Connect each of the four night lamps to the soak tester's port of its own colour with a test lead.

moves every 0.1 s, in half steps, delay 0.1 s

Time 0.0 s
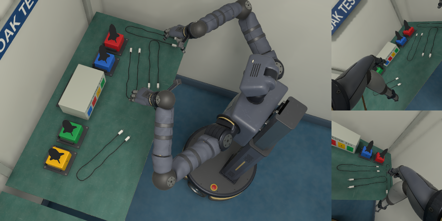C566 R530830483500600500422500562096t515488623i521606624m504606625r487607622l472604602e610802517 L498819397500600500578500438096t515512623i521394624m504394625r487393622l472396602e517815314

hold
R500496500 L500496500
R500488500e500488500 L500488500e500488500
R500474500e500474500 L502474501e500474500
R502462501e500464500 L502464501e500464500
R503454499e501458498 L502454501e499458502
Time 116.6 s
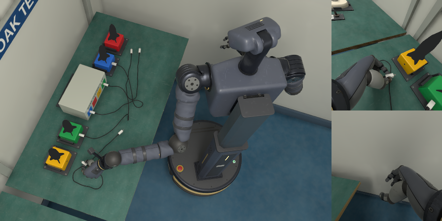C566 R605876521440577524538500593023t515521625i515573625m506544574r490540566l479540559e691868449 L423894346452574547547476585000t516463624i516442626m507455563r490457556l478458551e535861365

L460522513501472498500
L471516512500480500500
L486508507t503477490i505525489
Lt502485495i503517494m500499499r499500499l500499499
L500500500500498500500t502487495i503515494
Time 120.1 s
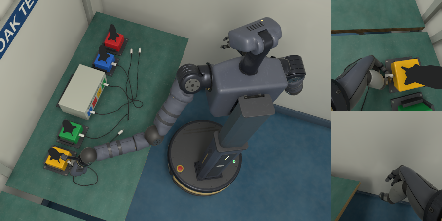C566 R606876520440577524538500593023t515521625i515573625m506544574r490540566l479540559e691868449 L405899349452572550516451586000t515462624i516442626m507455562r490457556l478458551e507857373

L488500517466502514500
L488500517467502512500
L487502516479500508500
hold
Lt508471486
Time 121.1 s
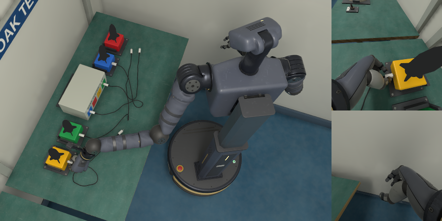C566 R606876521440577524538500593023t515521625i515573625m506544574r490540566l479540559e691868449 L405899350447578534518471594000t515462623i516442626m507455562r490457556l478458551e513862376

L484502502536502492500
L484502502534500491500
L483502504535500489500
L483504504535502489500
L483504504533502490500
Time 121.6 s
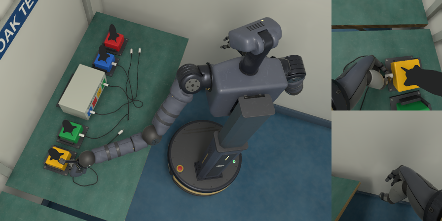C566 R606876520440577524538500593023t515521625i515573625m506544574r490540566l479540559e691868449 L405899349454567558514441579000t515462623i516442626m507455562r490457556l478458551e505855372

L486502507521500496500
Lt510470486
hold
hold
L485500509
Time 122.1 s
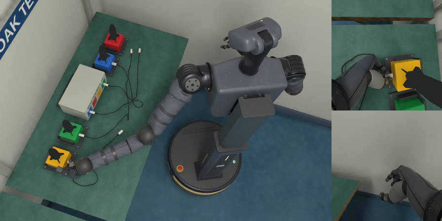C566 R606876520440577524538500593023t515521625i515573625m506544574r490540566l479540559e691868449 L404899349457559568511428569000t515462624i516442626m507455562r490457556l478458551e500851371

hold
L487500510495500502500
L489500511482500506500
L490500513471500512500
L492498514466500514500
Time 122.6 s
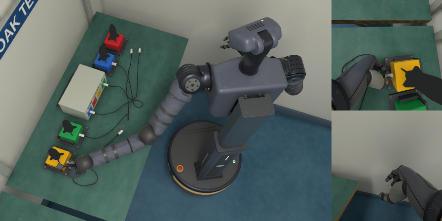C566 R606876520440577524538500593023t515521625i515573625m506544574r490540566l479540559e691868449 L404899349456564563513435575000t516462624i516442626m507455562r490457556l478458551e501852371

L492500514465500511500
L492500514465502511500
L492500514464502513500
L489502515466500514500
L490502513469500511500t506472486
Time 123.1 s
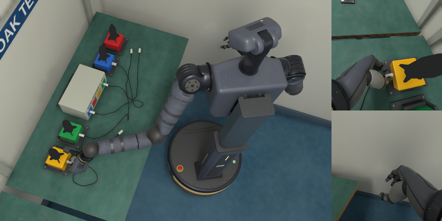C566 R606876520440577524538500593023t515521625i515573625m506544574r490540566l479540559e691868449 L404899350449576539518465592000t517462624i516442626m507455562r490457556l478458551e511860374

L489502511482502507500
hold
L488502508
hold
L489502506504500500500
L488502503517500496500
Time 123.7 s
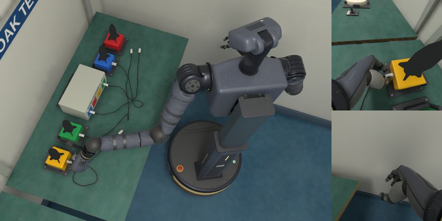C566 R606876520440577524538500593023t515521625i515573625m506544574r490540566l479540559e691868449 L404899350446578531520476595000t518462623i516442626m507455562r490457556l478458551e514863376

L485502500530500491500
L485504500535500489500
L487502501530500491500
L488502503517500496500
hold
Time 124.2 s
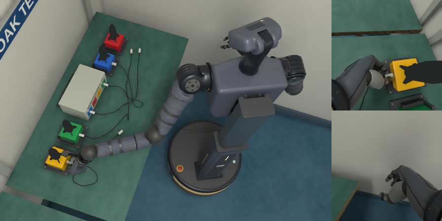C566 R606876520440577524538500593023t515521625i515573625m506544574r490540566l479540559e691868449 L404899350451573547517454587000t516462623i516442626m507455562r490457556l478458551e508858374

hold
L493500506t505481493i504522491
L497500503500500500500t501495499i501505499
L499500502t500501500i500499500
L503498499500502500500t500502500i500498500
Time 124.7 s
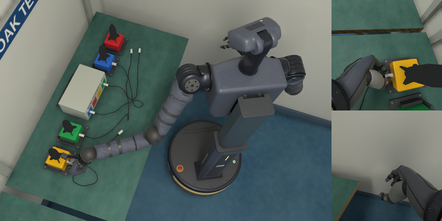C566 R605876520440577524538500593023t515521625i515573625m506544574r490540566l479540559e691868449 L404899349452571551516450585000t516463624i516441626m507455562r490457556l478458551e508858373

L511486489500506500500t501503499i500498499
L521472481500510500500t500505500i499496499m500500501r500500501l500501501
L532470481497520501500t500514501i500487499m500501505r500502503l500502503
L537476490497532501500t499513501i499488500m500503506r501504504l501503504
L540482502497542503500t499510501i500493500m500501507r500501504l500501504
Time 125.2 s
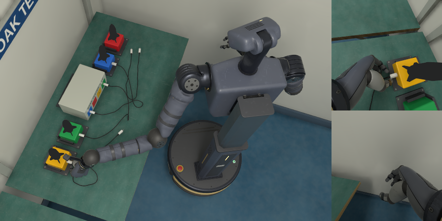C566 R605876521440577524538500593023t515521625i515573625m506544574r490540566l479540559e691868449 L409894347458572556527451583014t516473624i515430625m507456565r490458558l478459553e511857369

L543490512496548505500m500500506r500500504l500500503
L545494517496552505500t500502500m500499505r500501503l500500503
L544492519498552506500m500499504r500501503
L543494521498552506500r500500502l501500502
L544496525498552506500r500500502
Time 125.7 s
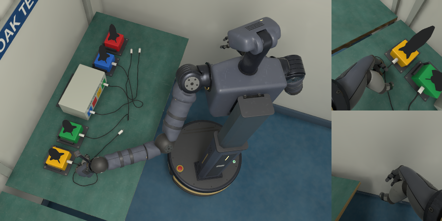C566 R605876521440577524538500593023t515521625i515573625m506544574r490540566l479540559e691868449 L422891351484573567564456563023t515479624i515427625m507456574r490460564l478460558e520856363

L543500536499552508500r500500502l501500501
L543504542501552513500
L541506546503552514500l500501501
L541506546503552514500
L542504549501550513500
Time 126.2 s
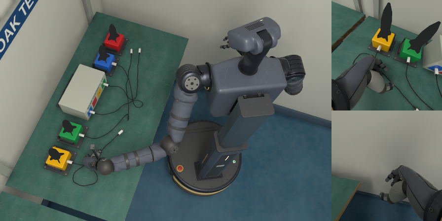C566 R605876521440577524538500593023t515521625i515573625m506544574r490540566l479540559e691868449 L435892362511573567590465524023t515479624i515427625m507456574r490460566l479461560e527856361

L542506549502550512500
L542506549503552512500
L542506549503552512500
L542504549503550514500
L542506549503550514500
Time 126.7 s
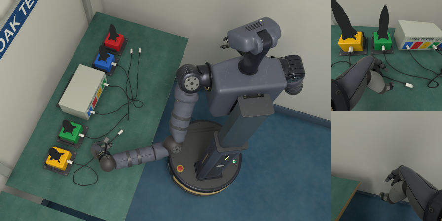C566 R605876521440577524538500593023t515521625i515573625m506544574r490540566l479540559e691868449 L448893375532575558595477477023t515479624i515427625m507456574r490460566l478461560e530858362

L543512551505548513500
L542520550509546515500
L538526542513538516500
L533530534513528514500
L526524526511520509500
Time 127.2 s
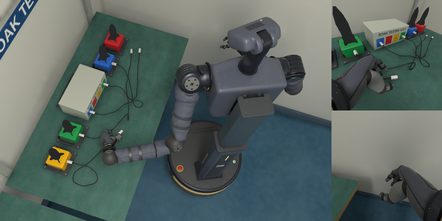C566 R605876521440577524538500593023t515521625i515573625m506544574r490540566l479540559e691868449 L459898387543577548581492441023t515479624i515427625m507456574r490460566l478461560e533861365

L517516516508514506500
L508510508503508503500
hold
L500500500500500500500
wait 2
Le503492488
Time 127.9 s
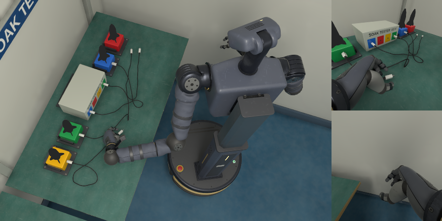C566 R605876521440577524538500593023t515521625i515573625m506544574r490540566l479540559e691868449 L463902391544576547573500432023t515479624i515427625m507456574r490460566l478461560e534863367

Le507474464
Le506456446
Le502448444
Le497446446
Le493444449
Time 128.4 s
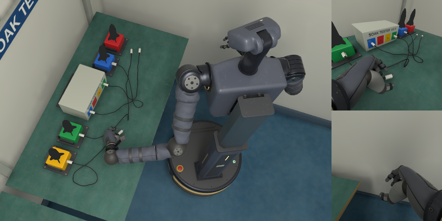C566 R605876521440577524538500593023t515521625i515573625m506544574r490540566l479540559e691868449 L463902391544576547573499432023t515479624i515427625m507456574r490460566l478461560e535854357

L499498502e487442453
Le482440460
Le484454471
L501500498
hold
